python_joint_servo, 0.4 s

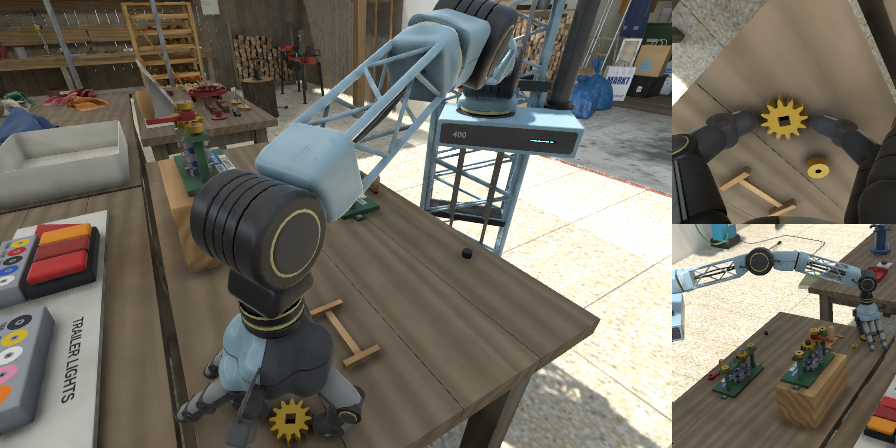R joints 6 73 -17 37 17 72 66, 980 -182 13, 0 0 -100, 12 -99 0, 58, tips 0 -42 165, 30 124 157, 0 40 167, -30 124 157. Torso joints 451. Base. Camera 1179 -36 436, -79 -31 -52, -36 93 -2
arm.servo_j([0.104, 1.273, -0.301, 0.648, 0.302, 1.249, 1.154])
arm.gripper.move(0.058)
arm.move_thumb(0.000, -0.042, 0.165)
arm.move_index(0.030, 0.124, 0.157)
arm.move_middle(0.000, 0.040, 0.167)
arm.move_ring(-0.030, 0.124, 0.157)
torso.move(0.451)
base.move(0.000, 0.000, 0.000)

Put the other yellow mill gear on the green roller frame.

arm.servo_j([0.104, 1.279, -0.301, 0.648, 0.302, 1.243, 1.154])
arm.gripper.move(0.048)
arm.move_thumb(0.000, -0.037, 0.158)
arm.move_middle(0.000, 0.034, 0.160)
